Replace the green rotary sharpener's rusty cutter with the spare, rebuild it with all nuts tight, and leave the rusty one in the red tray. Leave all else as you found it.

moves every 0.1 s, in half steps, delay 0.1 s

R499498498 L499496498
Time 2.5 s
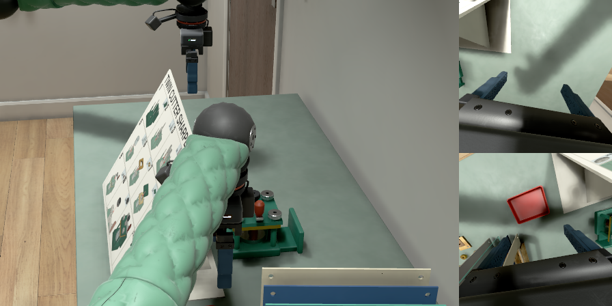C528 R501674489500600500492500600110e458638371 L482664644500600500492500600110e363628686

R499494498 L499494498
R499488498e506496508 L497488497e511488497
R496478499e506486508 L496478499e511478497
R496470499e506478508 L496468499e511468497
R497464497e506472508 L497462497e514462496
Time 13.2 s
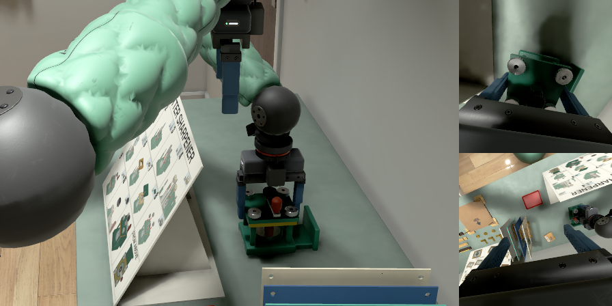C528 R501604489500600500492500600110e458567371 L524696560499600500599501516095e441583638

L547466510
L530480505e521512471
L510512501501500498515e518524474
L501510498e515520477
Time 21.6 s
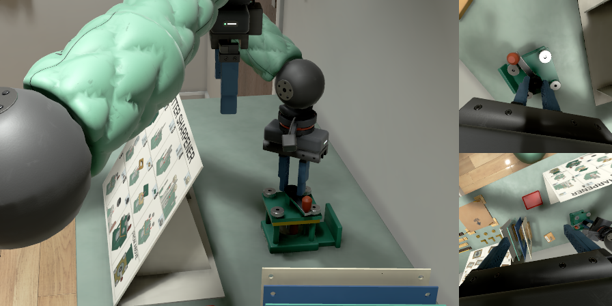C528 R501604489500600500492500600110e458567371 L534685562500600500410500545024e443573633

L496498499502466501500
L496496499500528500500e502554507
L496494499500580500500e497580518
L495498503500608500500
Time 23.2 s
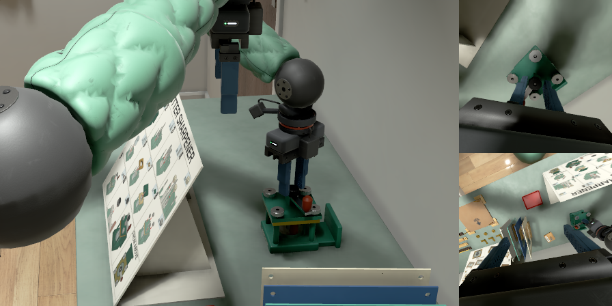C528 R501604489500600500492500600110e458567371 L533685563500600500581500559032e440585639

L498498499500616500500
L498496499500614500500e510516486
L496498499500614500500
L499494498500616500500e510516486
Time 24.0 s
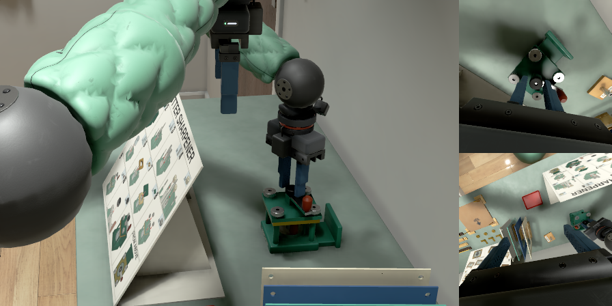C528 R501604489500600500492500600110e458567371 L533685562500600500555500416032e440587639

L498496499500616500482e513510485
L498496499500586500500
L496496499500544500500
hold
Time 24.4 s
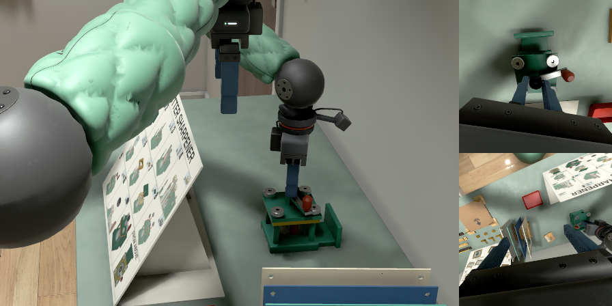C528 R501604489500600500492500600110e458567371 L533685562500600500482500402025e440588639

hold
L498498499500470500500
L498500499500428500500e513510483
L498502499500398500500
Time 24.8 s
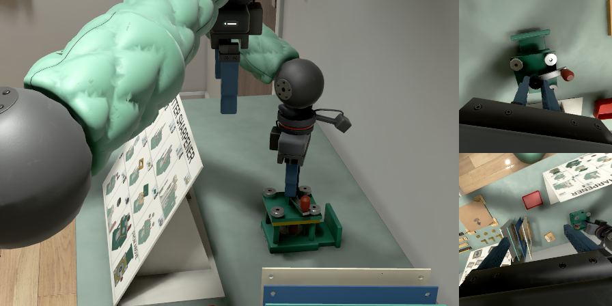C528 R501604489500600500492500600110e458567371 L533685562500600500479500402025e440588639

L498502501501388498500e513510485
L498502501501382498500
L498502501500384500500e513506485
L498502501500384500500
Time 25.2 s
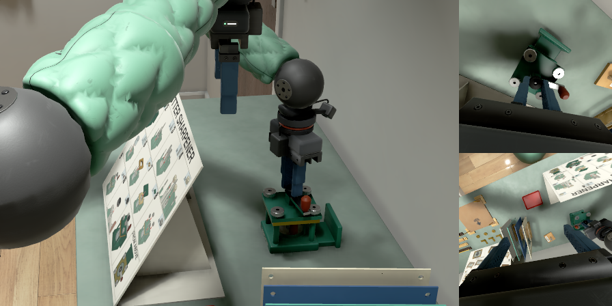C528 R501604489500600500492500600110e458567371 L533685562500600500556500417025e440588639

Re506508508 L498502501500386500500e511504483
L498502501501386498500
L498502501502386499500e511508484
L498502501500386500500e511506484
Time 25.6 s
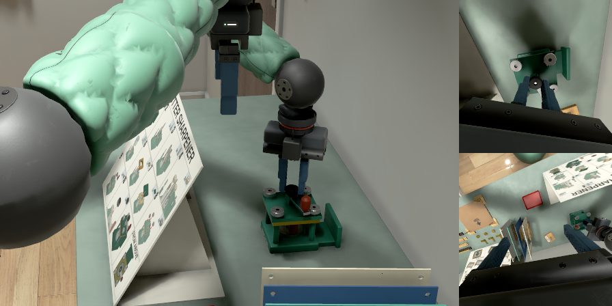C528 R501604489500600500492500600110e458567371 L533685562500600500599500485025e440586639

L498502501500384500500
L498502501500384500500e511506484
L495502503500384500500
L496502501502384501500e511508484
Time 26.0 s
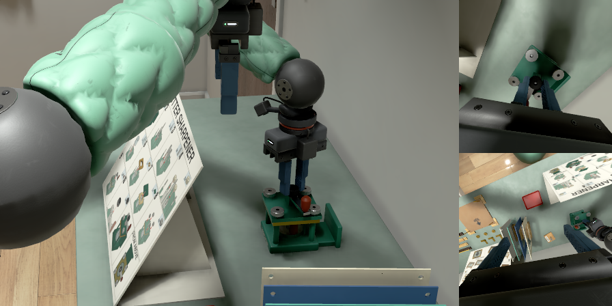C528 R501604489500600500492500600110e458567371 L533685562500600500579500562025e441585638

L496502501502384501500e514506481
L496502501502384501500
L495502503500382500500e511504484
L495502503500384500500
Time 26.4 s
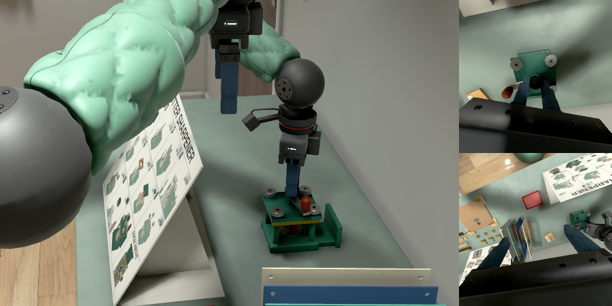C528 R501604489500600500492500600110e458567371 L533685562500600500519500598025e441584638

L496502501502384501500
L496502501502384501500e514504481
L496502501502386501500
L496502501500384500500e514502481
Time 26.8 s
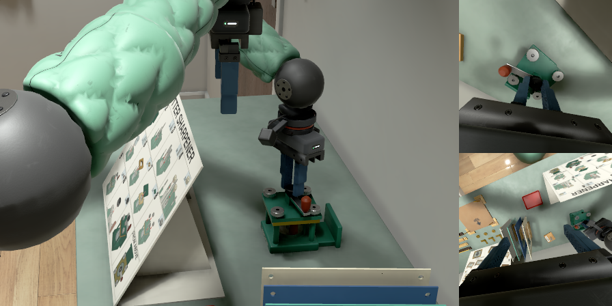C528 R501604489500600500492500600110e458568371 L533684562500600500434500575025e441582638

L496502501502384501500
L496500501502404501510
L496498501501448502508e514508481
hold
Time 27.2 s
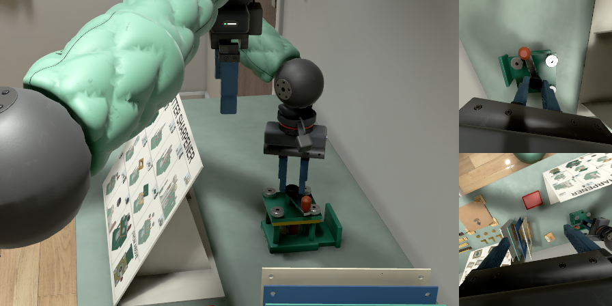C528 R501604489500600500492500600110e458567371 L533684562501600500400501508025e441581637

L498496499500498500500
hold
hold
hold
hold
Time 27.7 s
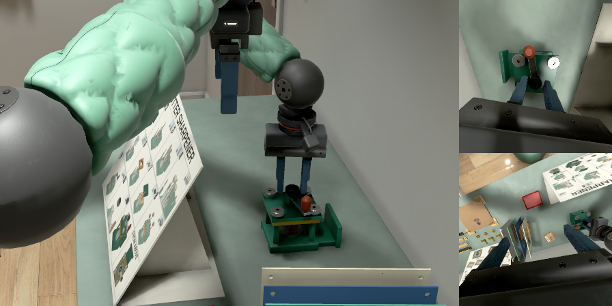C528 R501604489500600500492500600110e458567371 L533685562500600500400500500033e442580637

L498496499500544500500
L498496499500590500500e510520488
L496498501500614500500
L496498499500616500500e510520488
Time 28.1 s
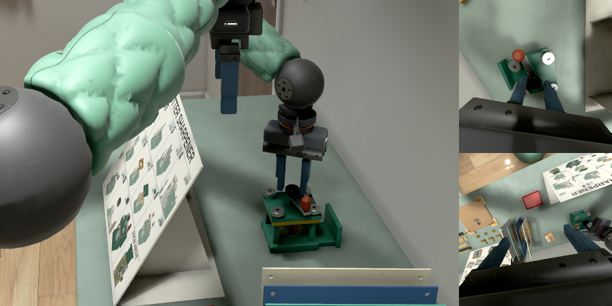C528 R501604489500600500492500600110e458567371 L533685562500600500408500539033e441581637

L496498499500616500500
L500494500500614500500e510516486
L498496501502614501500
L498496499500614500500e510516486
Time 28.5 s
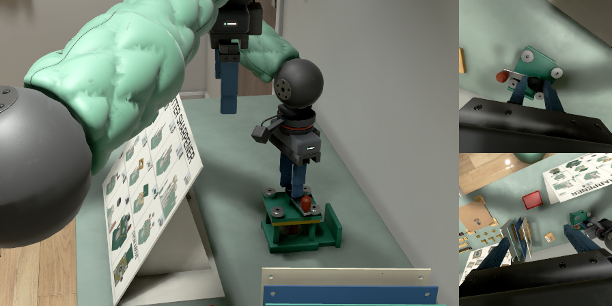C528 R501604489500600500492500600110e458567371 L533685563500600500465500594033e441583638

L498498499500616500500
L498496499500614500500e513520485
L498496499502616501500
L498496499500614500500e510514486
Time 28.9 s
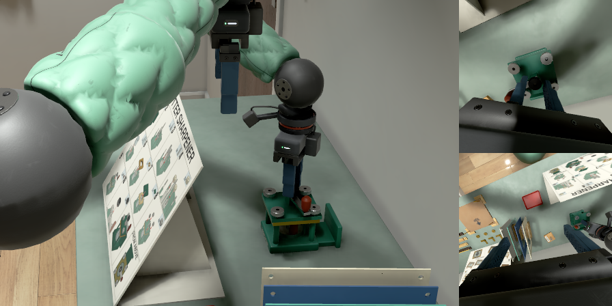C528 R501604489500600500492500600110e458568371 L533684562500600500545500589033e441584638

L496500499500616500500
L499496498500616500500e510516486
L496498499502614501500
L498496499500616500500e510514486
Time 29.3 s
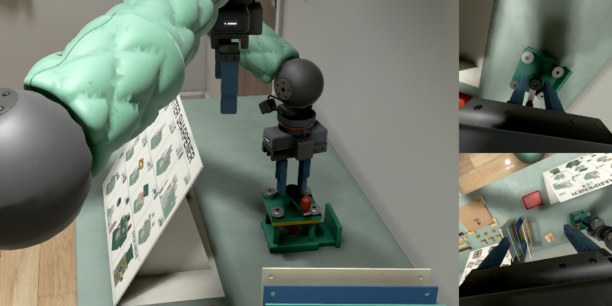C528 R501604489500600500492500600110e458568371 L533685562500600500592500538033e440585639

L496498499500616500500
L498496499500614500500e510516486
L498498499502614501500
L500494500500614500500e513514483
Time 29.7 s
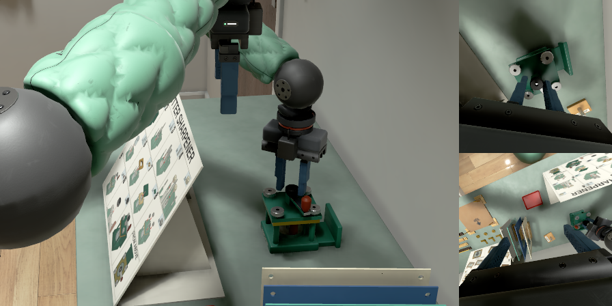C528 R501604489500600500492500600110e458567371 L533685562500600500586500449033e440587639

L498496499500614500500
L498496499500614500500e510516488
L496498499500614500500
L498496499500610500481e510512488
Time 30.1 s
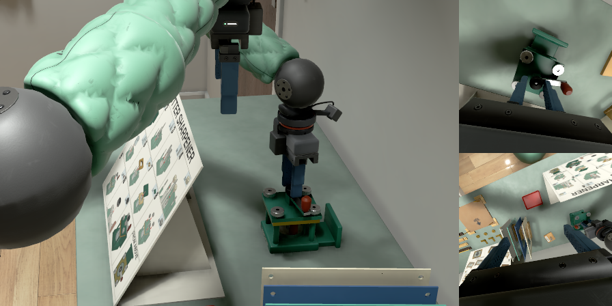C528 R501604489500600500492500600110e458567371 L533684562500600501523501403033e440588639

L496498499500580500500
L499496498500536500500
hold
L498498499500498500500
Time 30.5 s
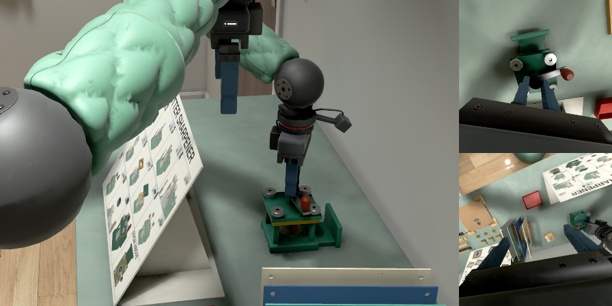C528 R501604489500600500492500600110e458567371 L533684562500600501477501403025e440588639

L498500501500464500500
L496500501500420500500e513510485
L496502501500392500500
L498502499500386500500e513508485
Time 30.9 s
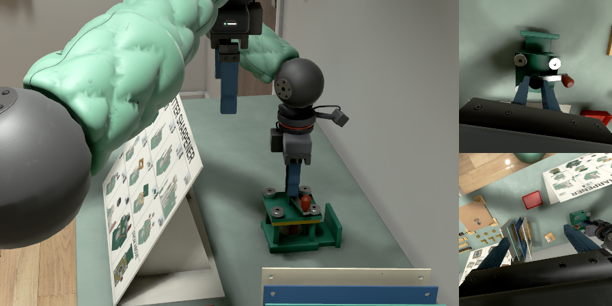C528 R501604489500600500492500600110e458567371 L533684562500600500503500400024e440588639

L498502501500384500500
L498502501500384500500e513508485
L498502501501382498500
Re506508508 L498502501502384499500e513504483
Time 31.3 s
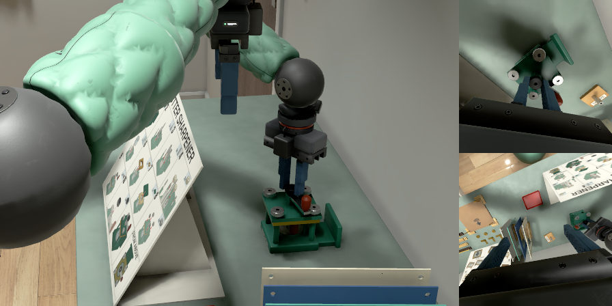C528 R501604489500600500492500600110e458567371 L533684562500600500575500433024e440587639

L498502501500384500500
Re506510508 L498502501500384500500e511506483
L498502501500384500500
L498502501502384499500e514506481
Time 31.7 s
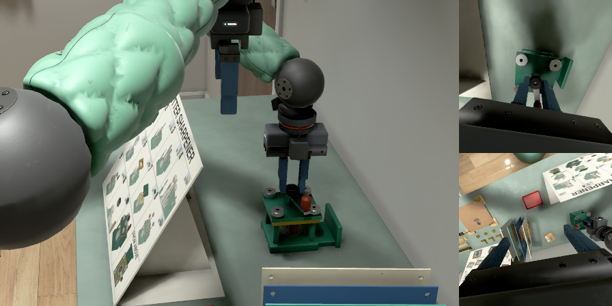C528 R501604489500600500492500600110e458567371 L533684562500600500600500509024e440586639

L497502503501384498500e510506486
L497502503501384498500
L497502503500384500500e511504484
L498502501502386501500
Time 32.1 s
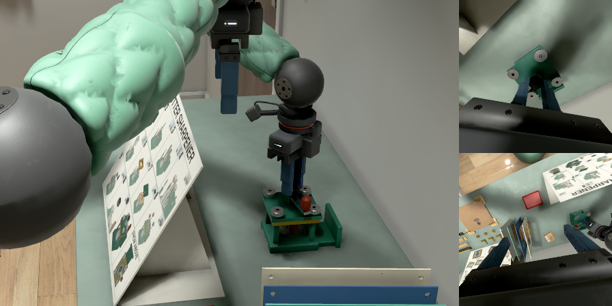C528 R501604489500600500492500600110e458567371 L533684562500600500561500579024e440585639

L496502501502386501500e514504481
L495502503502384501500
L495502503502384501500e514504481
L495502503502386501500
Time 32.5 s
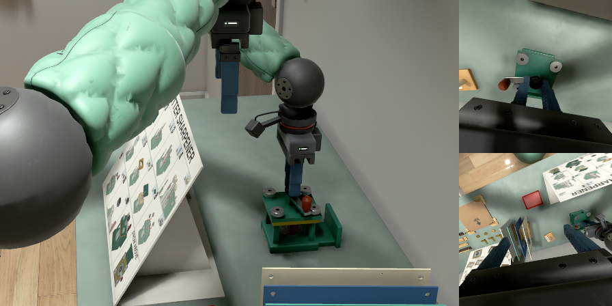C528 R501604489500600500492500600110e458567371 L533684562500600500474500597024e441584638

L496502501502386501500e515502479
L496502501502384501500
L496502501502384501500e514506481
L495502503500386500510e513506483
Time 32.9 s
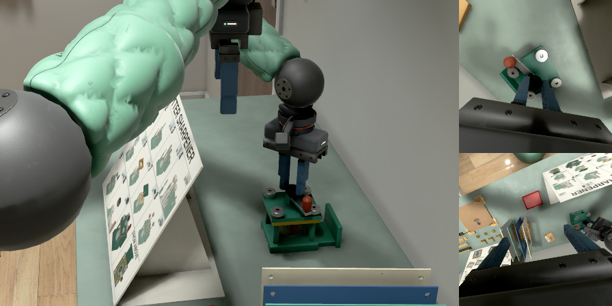C528 R501604489500600500492500600110e458568371 L533684562500600500412500548024e441582637

L496500501500414500508
L496498501502458501500
L498490499502516501500
L498492499500570500500e513516485
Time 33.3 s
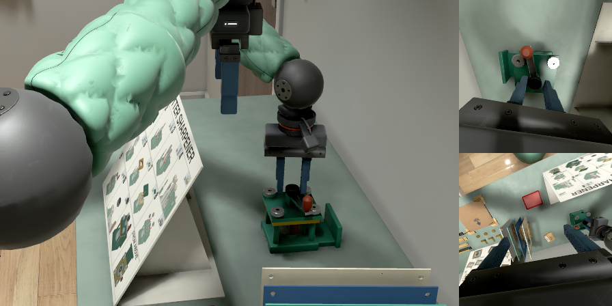C528 R501604489500600500492500600110e458568371 L533685562500600501400500502032e441581637

L498496499500604500500e510520488
L498498499500616500500
L498498499500616500500e510522488
L498498499500616500500
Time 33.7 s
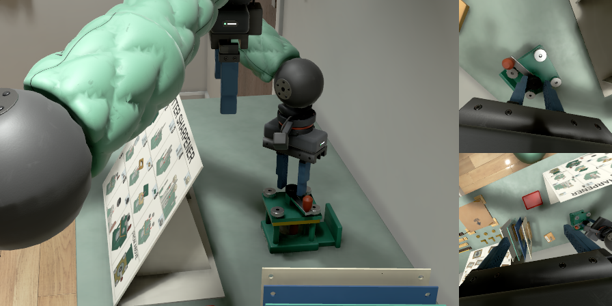C528 R501604489500600500492500600110e458568371 L533684562500600500426500567032e441582638

L498494499500616500500e510518488
L496498501502614501500
L498496499500616500500e510514486
L496498499499614502500
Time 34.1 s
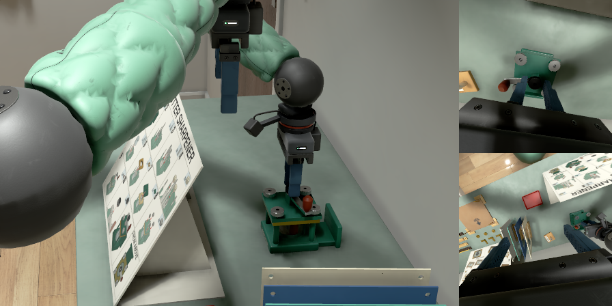C528 R501604489500600500492500600110e458567371 L533684562500600501498499600032e441583638

L498496499500614500500e513518485
L498496499502614501500
L498498499500616500500e510518486
L496498499500614500500
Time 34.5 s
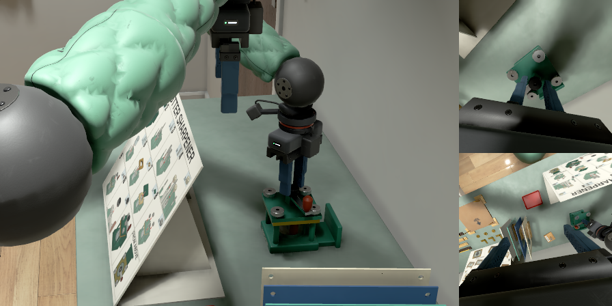C528 R501604489500600500492500600110e458567371 L533684562500600500564500577032e441584639

L498496499500612500500e510516486
L499494498500614500500
L499496498500616500500e510516486
L498498499500616500500
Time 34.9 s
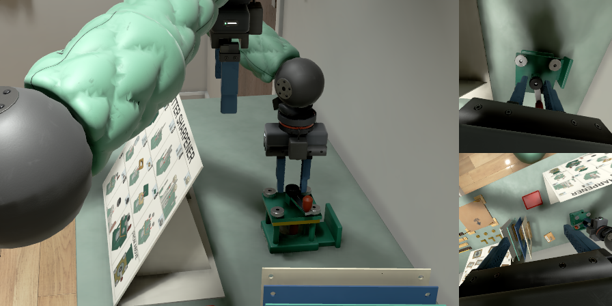C528 R501604489500600500492500600110e458567371 L533684562500600500600500506032e440586639

Re505506510 L498496499500614500500e511512484
L498500501500612500500
L498496499500616500500e510514486
L498494499500614500500
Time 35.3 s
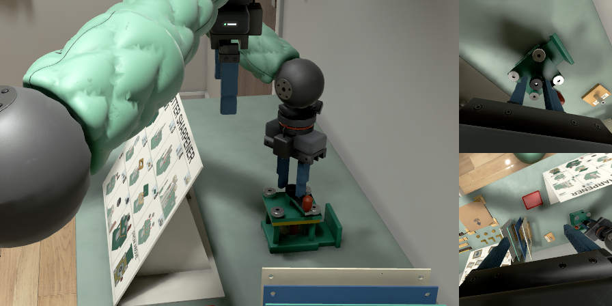C528 R501604489500600500492500600110e458567371 L533685562500600500566500425032e440587639

L496496499500616500500e510512488
L496500499500616500500
L499496498500592500481e510510486
L498498499500550500500
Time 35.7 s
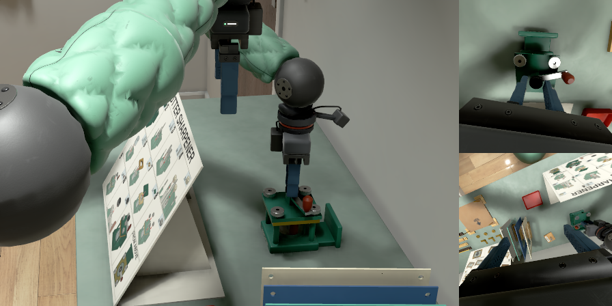C528 R501604489500600500492500600110e458567371 L533684562500600500490500400032e440588639

hold
hold
hold
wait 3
L498500499500454500500
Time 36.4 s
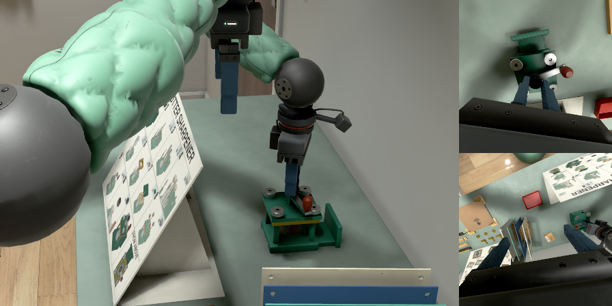C528 R501604489500600500492500600110e458567371 L533684562500600500477500403024e440588639

L498500499500408500500e510510486
L498502501501386498500
L498502501501384498500e513510485
L498502501500386500500e510510486
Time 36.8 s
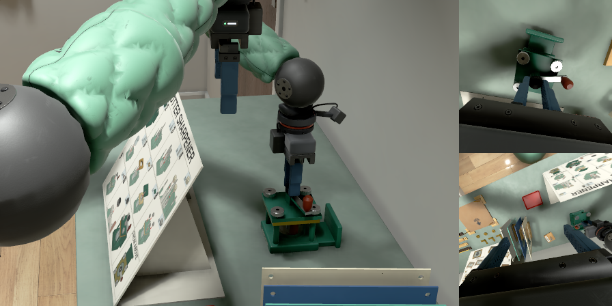C528 R501604489500600500492500600110e458567371 L533684562500600500528500404024e440588639

L498502501500384500500
Re506508508 L498502501500384500500e511506484
L498502501500384500500
L498502501502386499500e511506484
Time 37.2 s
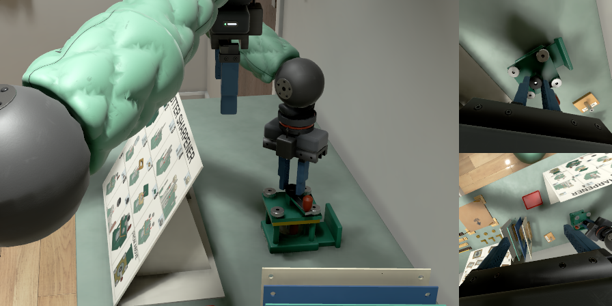C528 R501604489500600500492500600110e458567371 L533684562500600500589500455024e440587639

Re508514509 L497502503501384498500e510506482
L497502503500384500500
L497502503500384500500e511506484
L497502503502382501500
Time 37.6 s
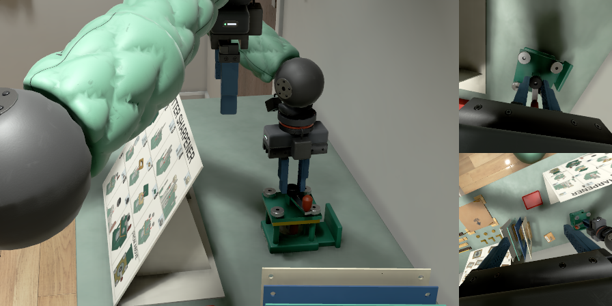C528 R501604489500600500492500600110e458568371 L533684562500600500594500533024e440586639

L495502503502384501500e514504481
L495502503500382500500
L495502503500386500500e513506483
L495502503502382501500
